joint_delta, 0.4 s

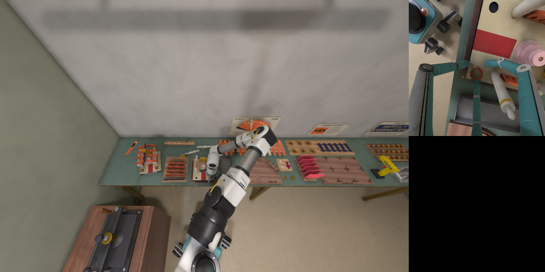R joints 42 108 -89 124 -105 44 -82, 178 -442 37, 1 4 -100, 25 -97 -4, 39, tips 0 -25 199, 22 13 200, -23 13 200. Torso joints 433. Base. Head -59 53. Camera 16 -75 1150, 31 -51 -80, -86 -51 0

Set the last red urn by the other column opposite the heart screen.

R511575555548576545458499t500500500i500500500m501499499 B500500500 E501500
